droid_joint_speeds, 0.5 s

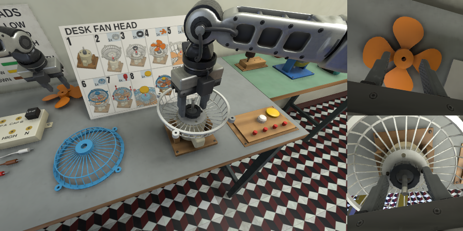R joints 94 21 -88 97 -86 93 -133, 421 -37 123, 0 0 -100, 49 -87 0, 58. L joints 101 51 -122 57 102 -58 26, 589 477 55, 29 11 -95, 37 -93 1, 50. Torso joints 361. Base. Head 2 47. Camera 120 3 414, 68 3 -73, 4 -100 0

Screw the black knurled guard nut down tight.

[-0.01, 0.00, 0.01, 0.00, -0.01, 0.01, -0.05, 0.59, 0.00, 0.00, 0.00, 0.00, 0.00, 0.00, 0.00, 0.55, 0.000, 0.000, 0.000, 0.000, 0.00, 0.00]
